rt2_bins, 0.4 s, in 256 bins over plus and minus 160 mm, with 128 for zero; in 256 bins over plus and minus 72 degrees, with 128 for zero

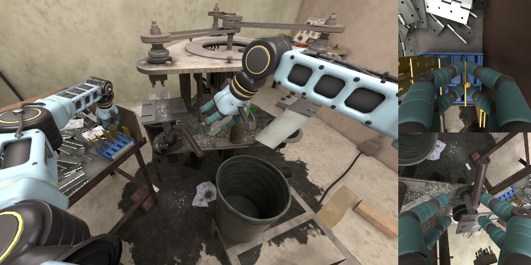R 473 178 297, 9 45 -89, -78 58 21, 39, tips 19 -28 131, 19 28 131, -19 28 131, -19 -28 131. L 441 702 109, 1 26 -97, 100 -3 0, 0, tips 19 6 130, 19 -5 130, -19 -5 129, -19 6 130. Base. Head 29 40. Camera 128 44 572, 67 36 -65, 48 -88 0

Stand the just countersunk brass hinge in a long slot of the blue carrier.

0 128 128 128 128 128 128 164 128 128 128 128 128 128 128 128 128 128 128 128 128 129 120 128 128 128 255 128 128 128 128 127 129 128 128 129 128 127 127 128 128 128 128 128
